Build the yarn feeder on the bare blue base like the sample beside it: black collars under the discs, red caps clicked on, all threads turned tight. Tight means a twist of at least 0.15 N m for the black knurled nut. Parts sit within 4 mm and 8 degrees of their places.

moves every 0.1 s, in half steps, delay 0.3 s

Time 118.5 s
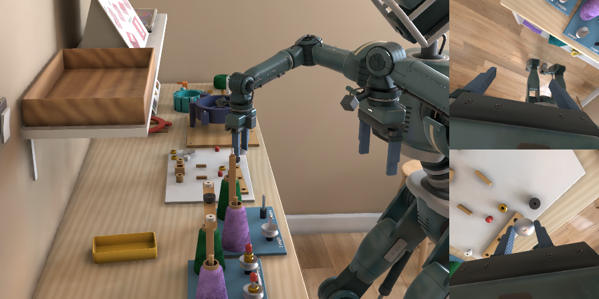C521 R512695736499600500549500587041e566626788 L578636579499600500472500596110e633608535

R516480397500478500500
R517480395498478499500e438482434
R517480395498478499500e441480429
R517478395500478500500e444484423
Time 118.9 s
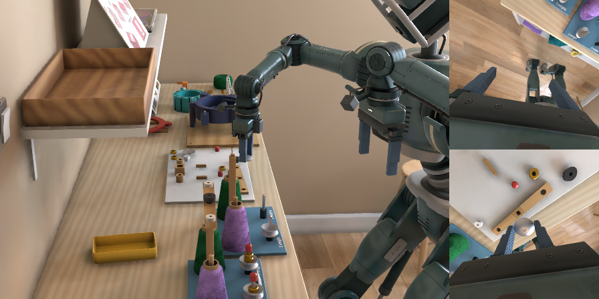C521 R516690714500600500534500594041e553624778 L578636579499600500472500596110e633608535

R517478395500478500500
R517480395500478500500
R517482395500478500500
R517482395498478499500
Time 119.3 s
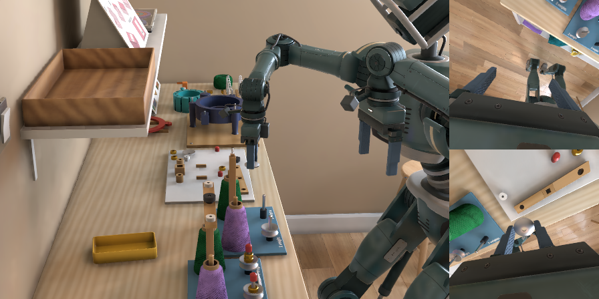C521 R520686691500600500518500598041e540620763 L578636579499600500472500596110e632609535

R517488400497480501500
R515496410499482502500
R509512439500488500500
R504522468
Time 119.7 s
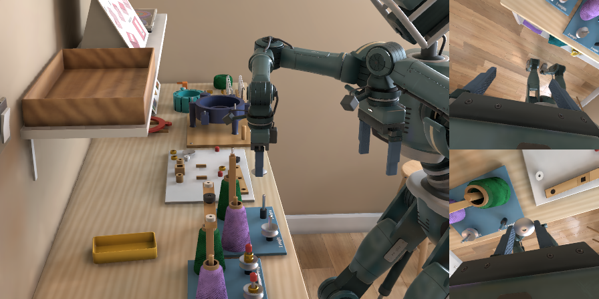C521 R523682669501600500502500600041e531618743 L578636579499600500472500596110e632609535

R501520489
R499510497
R500504500
hold
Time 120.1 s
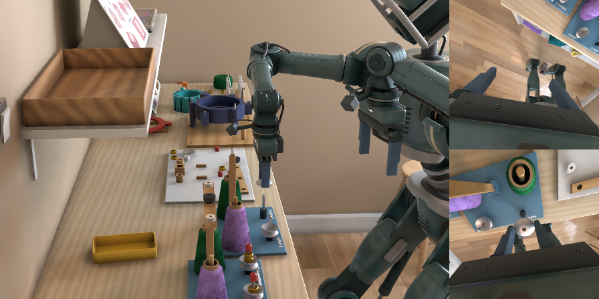C521 R526684655501600500493500600041e528620730 L578636579499600500472500596110e632609535

hold
hold
hold
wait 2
R500510500
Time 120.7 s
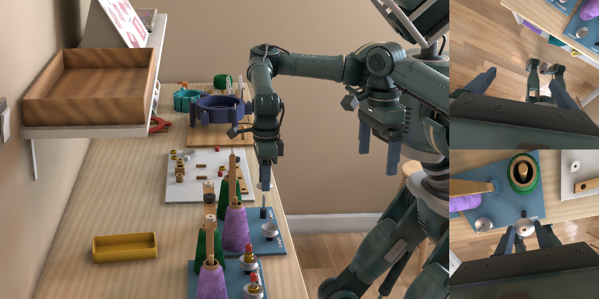C521 R526685655500600500493500600041e528620729 L578636579499600500472500596110e632609535

R498520499
R498526499e499504497
R500524500
R500526500
R500528500
R500518500
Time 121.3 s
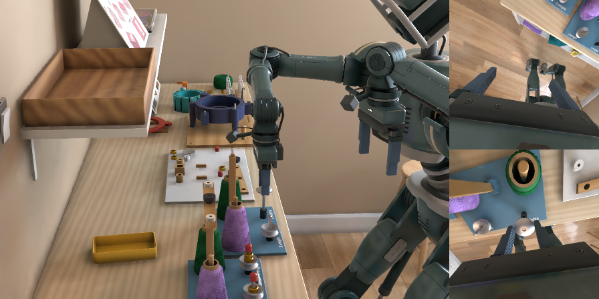C521 R526689655501600500493500600041e528622729 L578636579499600500472500596110e632609535

R500506500
hold
hold
R500520500
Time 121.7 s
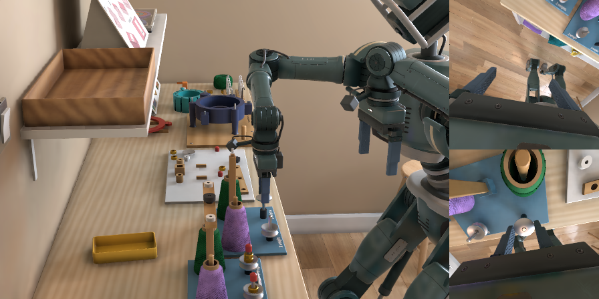C521 R526694654501600500493500600041e527624728 L578636579499600500472500596110e632609535

R500540500
R500544500
R500534500
R500520500
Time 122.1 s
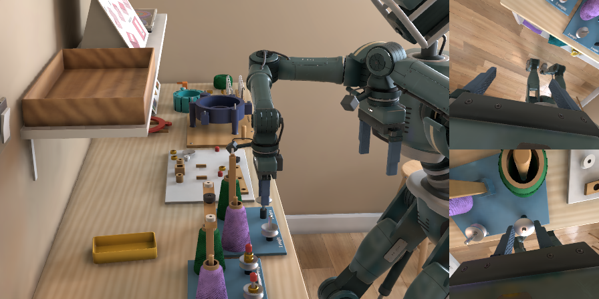C521 R526696655501600500493500600041e527624728 L578636579499600500472500596110e632609535

R500510500499500502510
hold
hold
hold
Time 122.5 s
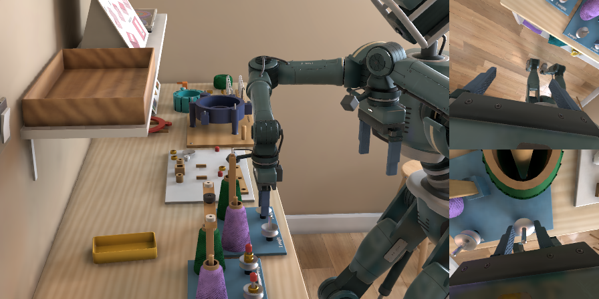C521 R526703655500600500493500600041e527628728 L578636579499600500472500596110e632609535

R500494500
R500474500
R499450502
R494434511500502500500
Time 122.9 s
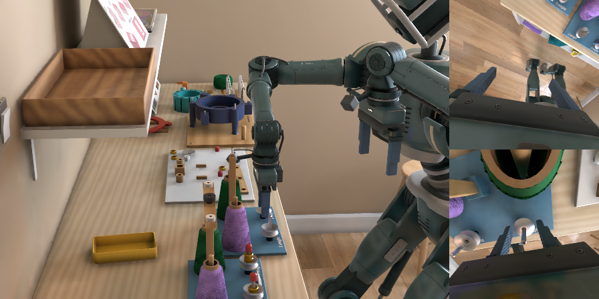C521 R526703655500600500493500600051e527629728 L578636579499600500472500596110e632609535

R486430529501506498500
R472446560501514498500
R460470585500522500504
R452490599500526500500
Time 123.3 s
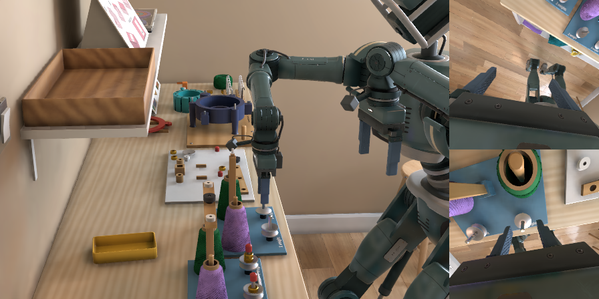C521 R525692656500600500494500600051e528624730 L578636579499600500472500596110e632609535

R450502603500526500500e529500584
R450508603500526500500e533500580
R451512601500526500500e533502568
R451512601501526498500
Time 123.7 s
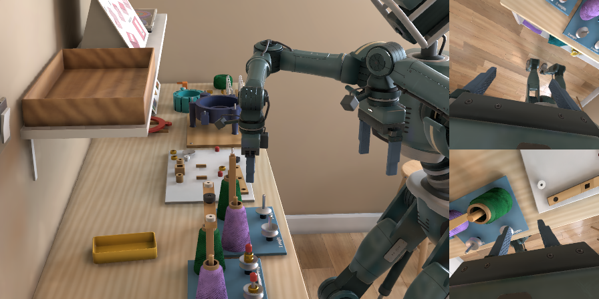C521 R516686674500600500510500600055e531621745 L578636579499600500472500596110e632609535

R450508603500526500500
R450510603500526500500
R451510601502526501500
R452510599502526501500
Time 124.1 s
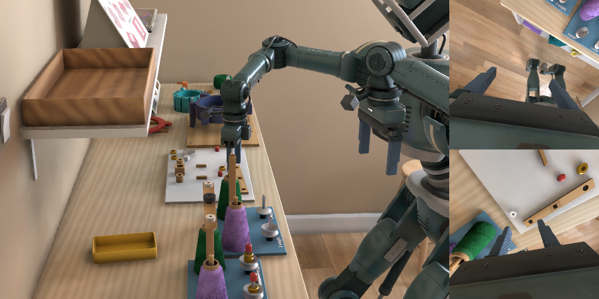C521 R505688696501600499529500596055e538621761 L578636579499600500472500596110e633608535

R451508601500526500500
R449508600500528500500
R451510601500526500500
R451510601500526500500e510498508
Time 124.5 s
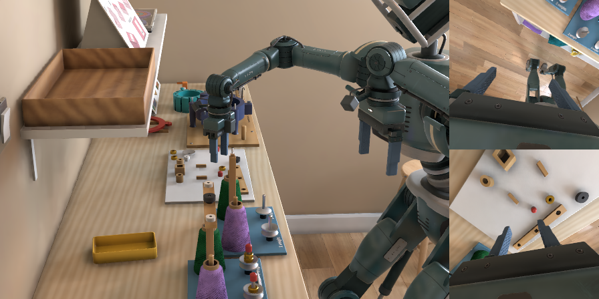C521 R494690718500600500547500588055e546623771 L578636579499600500472500596110e633608535

R451510601502526501500
R449508600502526501500
R452510599500526500500
R454516596500524500500
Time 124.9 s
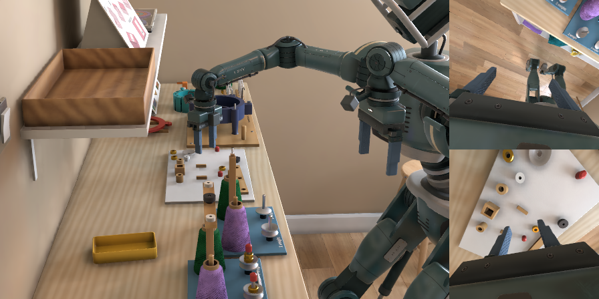C521 R484692740501600499564500577055e549624775 L578636579499600500472500596110e633609535

R457522586502522501500
R471528557502514501500
R484532530
R492524510
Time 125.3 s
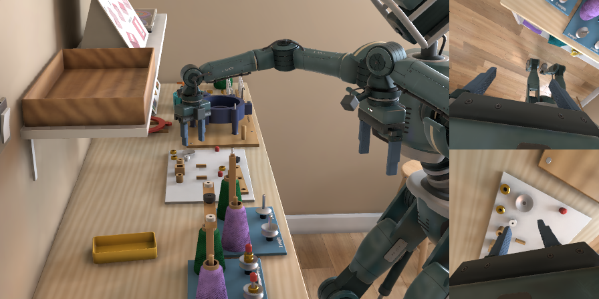C521 R474695759501600499576500565055e547626773 L578636579499600500472500596110e632609535

hold
R498502499
hold
hold
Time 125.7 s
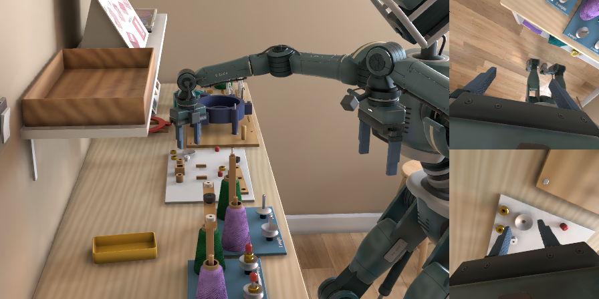C521 R470700767500600500580500561055e544630769 L578636579499600500472500596110e632609535

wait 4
R501514498
R501528498
R503532499
R500524500
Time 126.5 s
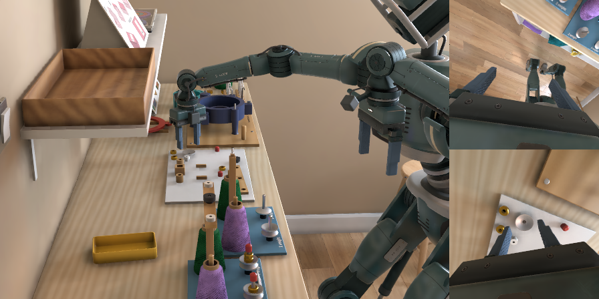C521 R470701767500600500579500561055e544630768 L578636579499600500472500596110e632609535

R500514500
R500506500
hold
R500500500500502500478
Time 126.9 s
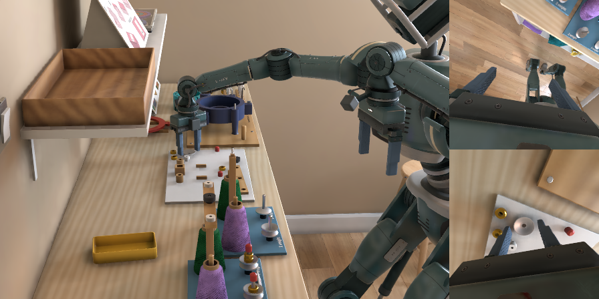C521 R470706767500600500579500561055e543632768 L578636579499600500472500596110e632609535

hold
R500500500500500500500
hold
hold
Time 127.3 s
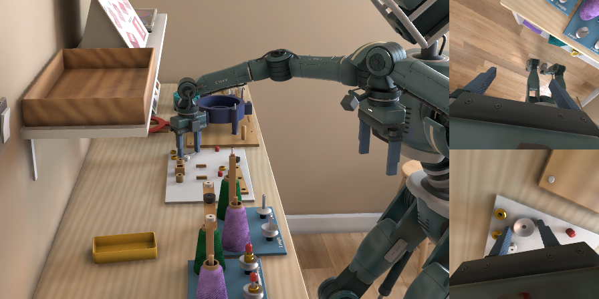C521 R470707767500600500580500560050e543633767 L578636579499600500472500596110e632609535

hold
R503482495
R509464484500498500500
R522458455500490500500
R535464428500482500500
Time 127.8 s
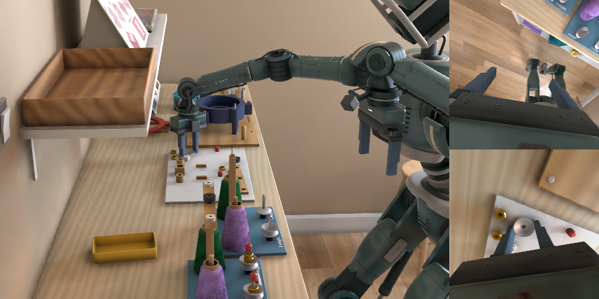C521 R470707767500600500580500560041e543633767 L578636579499600500472500596110e632609535

R544472412500478500500
R546478409498476499500e512482516
R546480404498474499500e508484507
R546482404500474500500e499486497
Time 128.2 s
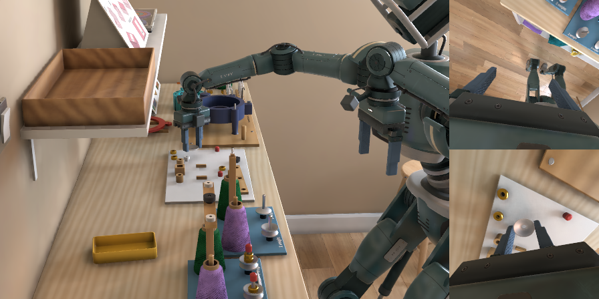C521 R475700758500600500575500566041e547628773 L578636579499600500472500596110e632609535

R545482406500476500500
R545482406501476498500
R546482404499474497500
R546482404498474499500
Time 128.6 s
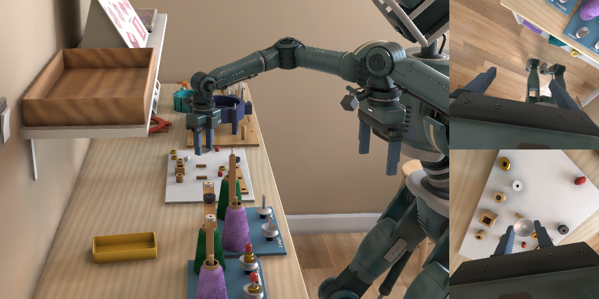C521 R483695740500600500564500577041e549625775 L578636579499600500472500596110e633608535

R545480406500476500500
R545480406500476500500
R545482406498476499500e471488461
R545482406498476499500e470486456
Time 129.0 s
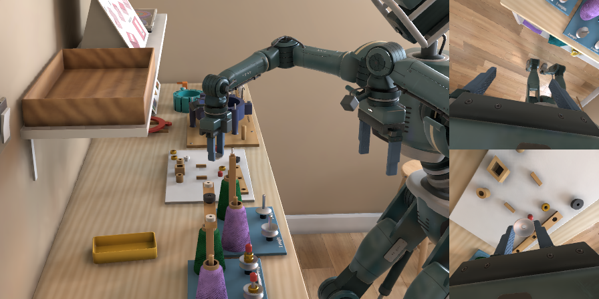C521 R495691718500600500546500589041e546624771 L578636579499600500472500596110e633609535

R545482406500474500500e467486448
R545482406500474500500e467488443
R547482407500476500500e469486440
R548482405500476500500
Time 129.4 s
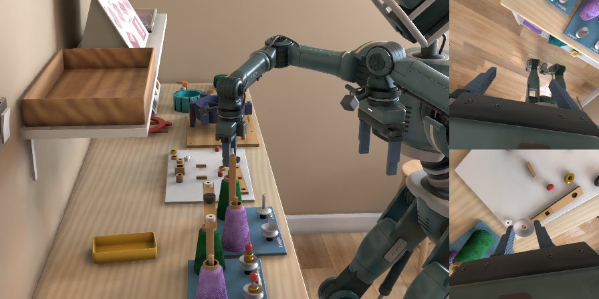C521 R505687697500600500529500596041e540621763 L578636579499600500472500596110e633608535

R545482406500476500500
R545482406498476499500
R542490411498478499500
R539500421500480500500
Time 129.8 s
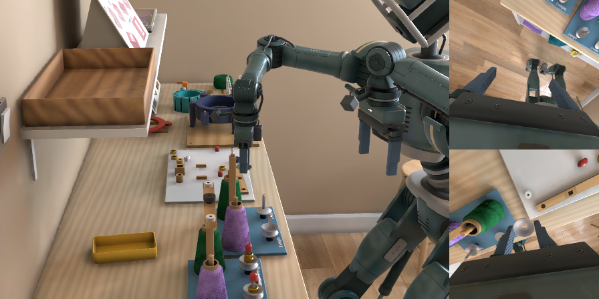C521 R515683677500600500511500599041e533618750 L578636579499600500472500596110e633609535

R525514446500488500500
R514522471
R505520491
R501510498
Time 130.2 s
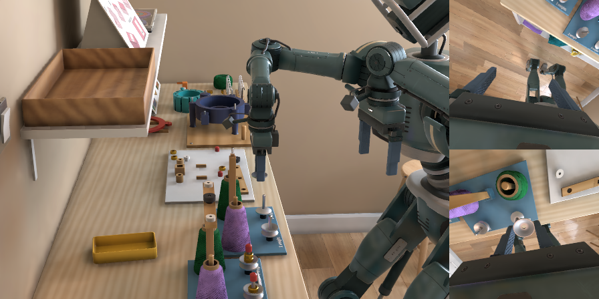C521 R524681658500600500494500600041e528618733 L578636579499600500472500596110e633608535

R500504500
hold
hold
hold
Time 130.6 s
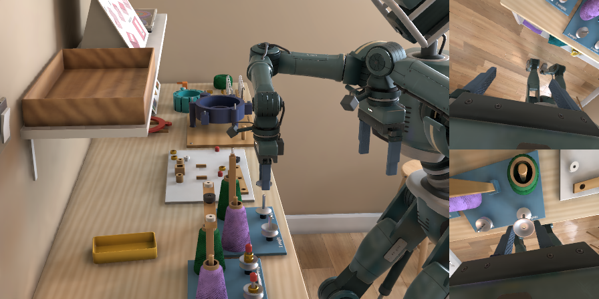C521 R526684655500600500493500600041e528619729 L578636579499600500472500596110e633608535

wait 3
R500510500
R501520498
R501526498
R500524500
R500520500
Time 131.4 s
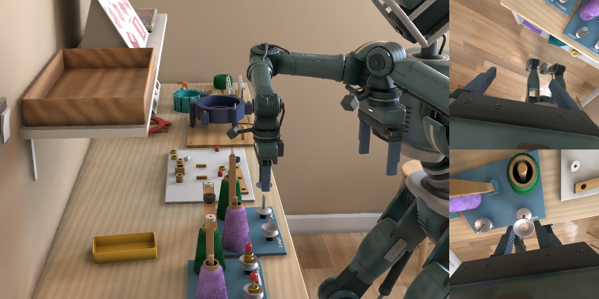C521 R526686655500600500493500600041e528620729 L578636579499600500472500596110e633609535

R500518500
hold
R500504500
hold
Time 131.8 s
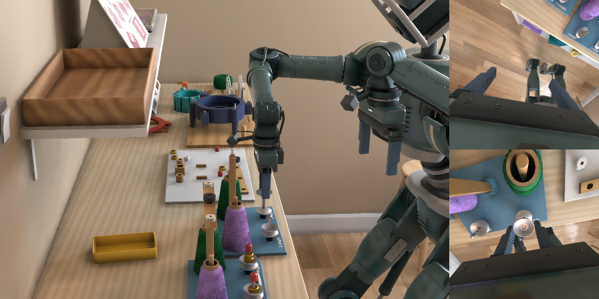C521 R526691654500600500493500600041e527623729 L578636579499600500472500596110e633609535

hold
R500518500
R500534500
R500538500
R500532500e498506495
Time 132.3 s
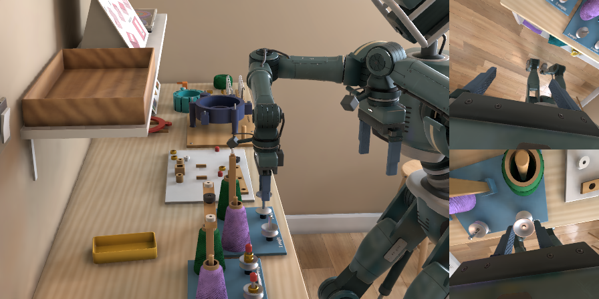C521 R526692654500600500493500600041e527623729 L578636579499600500472500596110e633609535

R500520500e499500497
R500508500500498500510e500500500
R500502500500500500509e500502500
R500500500500500500500e500500500
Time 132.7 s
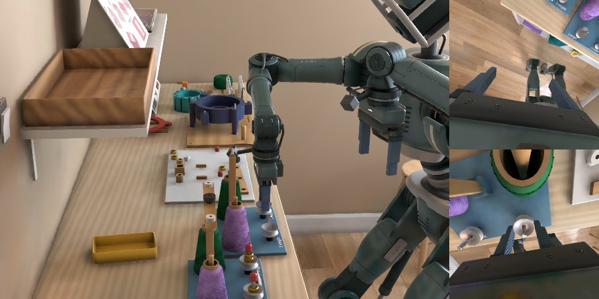C521 R526700655500600500493500600041e527626728 L578636579499600500472500596110e633609535

Re500500500
R500496500
R500476500
R498454504
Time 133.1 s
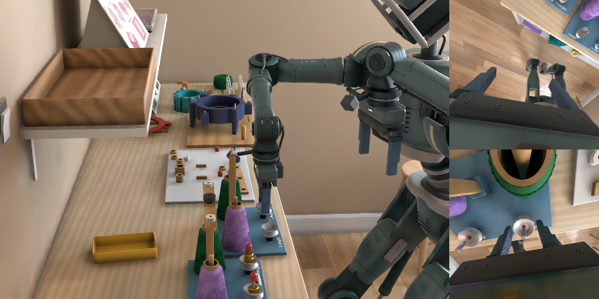C521 R526700655500600500492500600050e527626728 L578636579499600500472500596110e632609535

R494440519500504500500
R487440541500508500500
R476456569500512500500
R468478592500514500484
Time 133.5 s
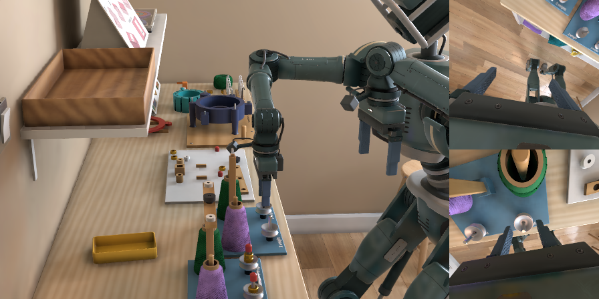C521 R526694655500600500492500600050e527624729 L578636579499600500472500596110e632609535

R465496601500516500500
R465504604500518500500
R465506604501518498500
R465508601501518498500e542502578
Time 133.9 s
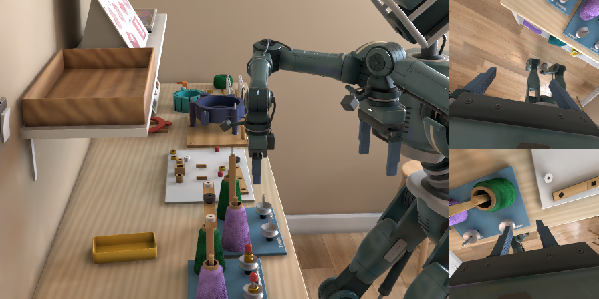C521 R520686671500600499502501600046e530620743 L578636579499600500472500596110e633609535

R465508601500518500500e544498570
R465508601502516501500
R464508603502516501500
R465510604500518500500
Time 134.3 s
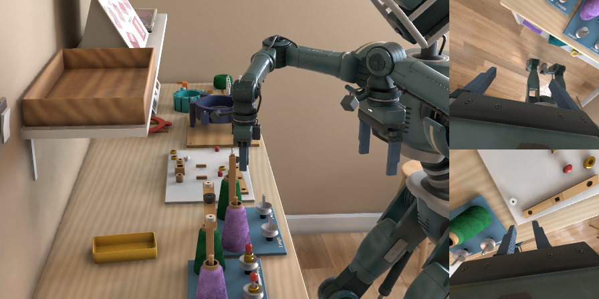C521 R513687691500600499514501599034e539621761 L578636579499600500472500596110e633609535

R465512601500518500500
R466518598500516500500
R469528590500516500500
R473538579502514501500
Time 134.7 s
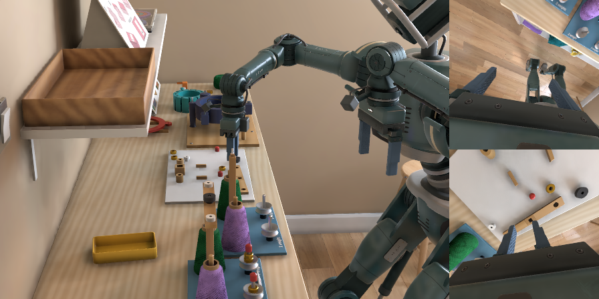C521 R505689715500600499528501596034e548622774 L578636579499600500472500596110e633609535

R482542549503508499500
R492538523
R497526505500502500500
R500512500
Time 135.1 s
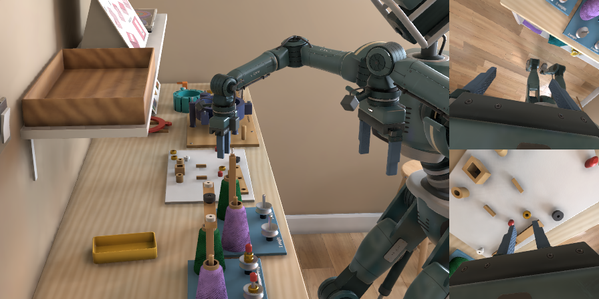C521 R498696734500600500538500592034e555625780 L578636579499600500472500596110e633609535

hold
hold
hold
hold
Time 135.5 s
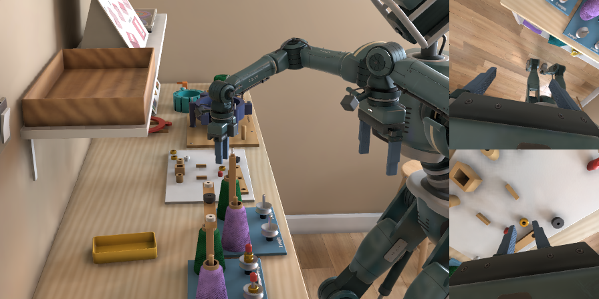C521 R498700735500600500539500592034e555627780 L578636579499600500472500596110e632609535

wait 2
R500514500
R500528500e493498496
R500532500e494500494
R500524500
R502516501
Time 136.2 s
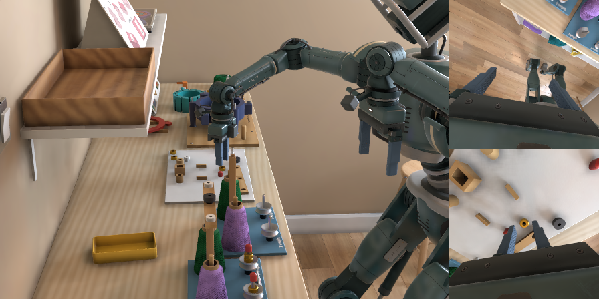C521 R498702735500600500539500592034e555627780 L578636579499600500472500596110e632609535

R500506500
hold
R500500500500500500478
hold
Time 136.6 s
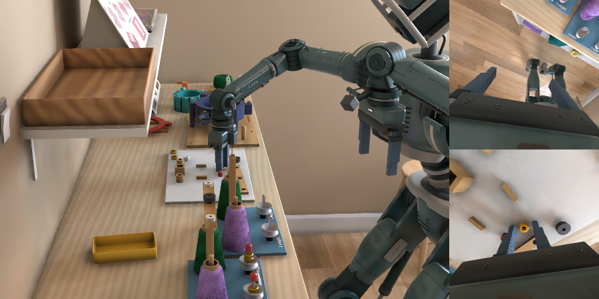C521 R498707735500600500539500592034e554628779 L578636579499600500472500596110e633609535

hold
hold
hold
hold
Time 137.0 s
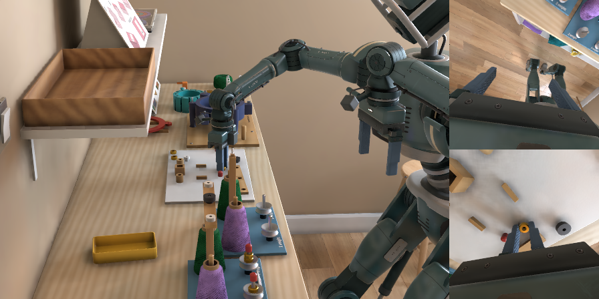C521 R498707735500600500539500592020e554628779 L578636579499600500472500596110e633609535

R501478494500498500500
R504454484
R513440457500494500500
R520440427500490500500
R524450406500488500500
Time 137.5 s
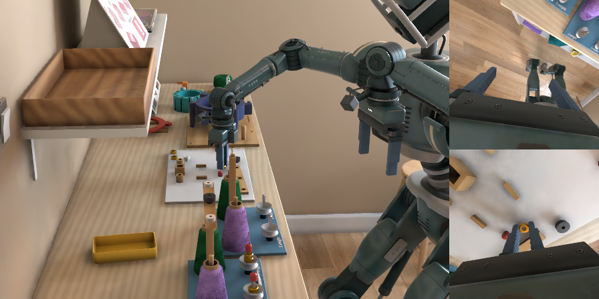C521 R498704734500600500538500592020e554627779 L578636579499600500472500596110e633609535

R526462400500488500500
R527470396500488500500
R528474395500488500500e455482445
R528474395500486500500e455480441
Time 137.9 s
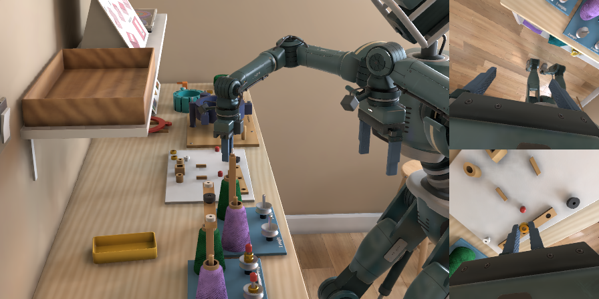C521 R502692718500600500532500595020e551624776 L578636579499600500472500596110e633609535

R528474395500486500500e456482435
R528474395498488499500e456486426
R528476395498488499500e462484424
R528474395498486499500
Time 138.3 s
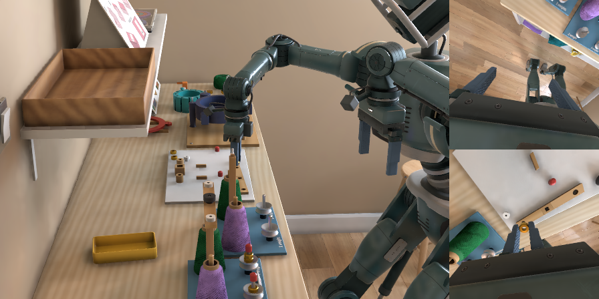C521 R508686696500600500522500597020e541621765 L578636579499600500472500596110e632609535

R527474396500486500500
R527472396500488500500
R528474395500488500500
R528476395499488502500
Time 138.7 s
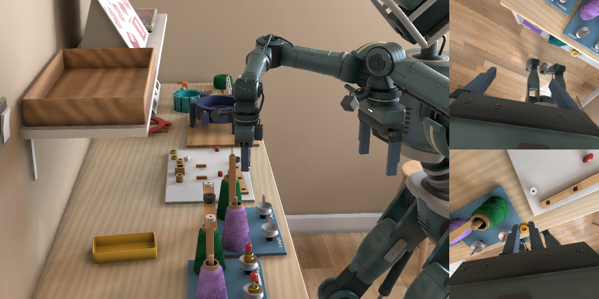C521 R515681673500600500513500599020e533618748 L578636579499600500472500596110e632609535

R528480395497488501500
R528486395498486499500
R528496395500486500500
R525518404500488500500
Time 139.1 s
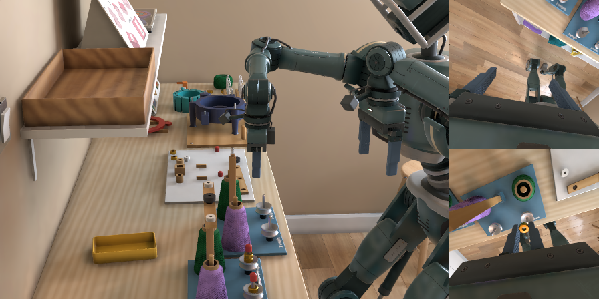C521 R521676650500600500504500600020e528615728 L578636579499600500472500596110e632609535

R521538420499490502500
R513546452
R504540480
R500526496498500499500e500506496
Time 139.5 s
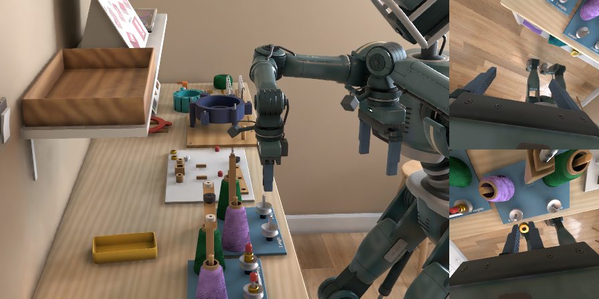C521 R526676631501600500495500600020e529616706 L578636579499600500472500596110e632609535

R500512500
R500504500
hold
hold
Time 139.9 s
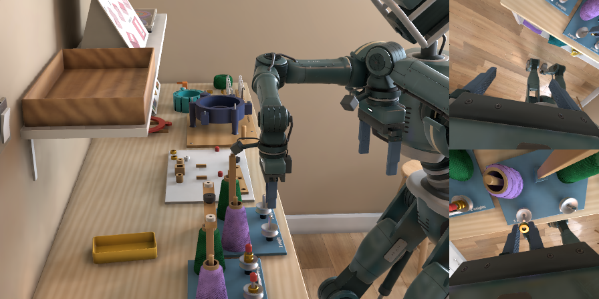C521 R528684625500600500493500600020e530620700 L578636579499600500472500596110e632609535

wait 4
R498510499
R498520499
R500524500
R500522500
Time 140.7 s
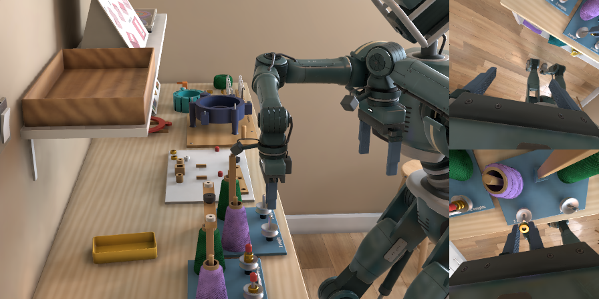C521 R528684625500600500493500600020e530620700 L578636579499600500472500596110e633609535

R500520500
R500518500
R500512500
R500504500
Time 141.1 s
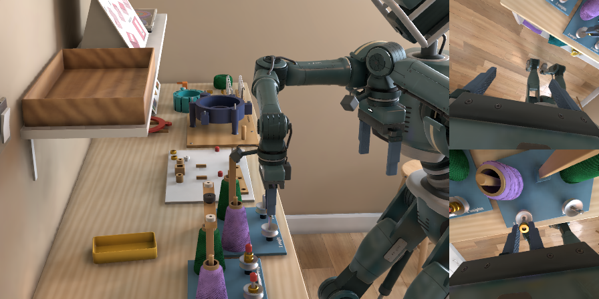C521 R528689625500600500493500600020e530622699 L578636579499600500472500596110e633609535

hold
hold
R500514500
R500526500
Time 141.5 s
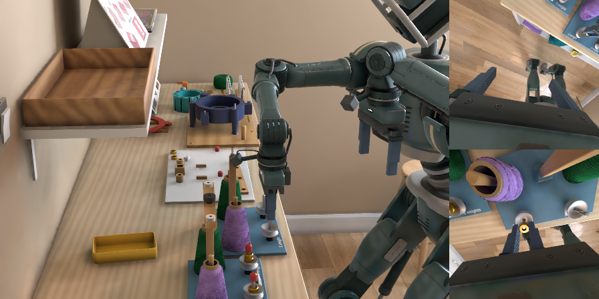C521 R528692625500600500493500600020e530623699 L578636579499600500472500596110e633608535

R500530500
R500524500
R500516500
R500508500500500500513
